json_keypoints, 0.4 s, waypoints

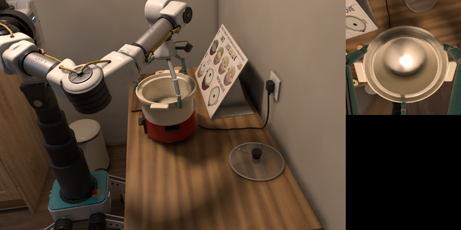R 515 -206 232, -1 0 -100, -73 -68 1, 175, tips 0 -106 191, 98 58 187, -103 60 184. Camera 456 -1147 807, 6 81 -58, 99 -13 -9
{"arm": {"points": [515.8, -206.2, 351.7, 586.2, -140.0, 231.0, 443.5, -272.7, 232.3], "thumb": [0.0, -106.1, 190.7], "index": [98.4, 57.8, 187.1], "middle": [-102.9, 60.0, 184.1]}}

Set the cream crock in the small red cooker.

{"arm": {"points": [519.3, -134.8, 349.7, 573.7, -54.2, 229.6, 464.2, -215.4, 229.9], "thumb": [-1.0, -82.1, 198.6], "index": [42.4, 30.9, 202.1], "middle": [-51.0, 39.0, 200.0]}}
